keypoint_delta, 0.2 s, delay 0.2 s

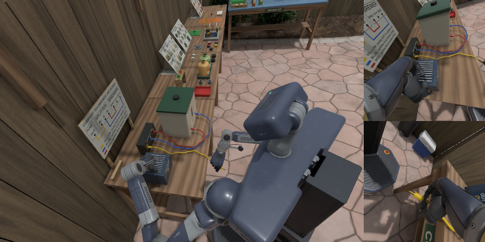R 80 1102 646, -17 97 15, -39 7 -92, 1, tips 19 34 106, 19 56 108, 7 45 64, -10 41 57, -22 41 51. L -252 845 519, 28 96 8, 27 0 -96, 6, tips 18 -32 107, 18 -62 108, 6 -43 74, -4 -39 67, -29 -38 57. Base. Camera 1868, -10 71 70, 99 14 0

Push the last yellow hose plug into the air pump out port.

R451456501552506482551506493t500511495i502489495m500500499r499502499l500500500 L500500500501500496498500504t500500500i500500500m499500499r503500500l499499502 B500500500
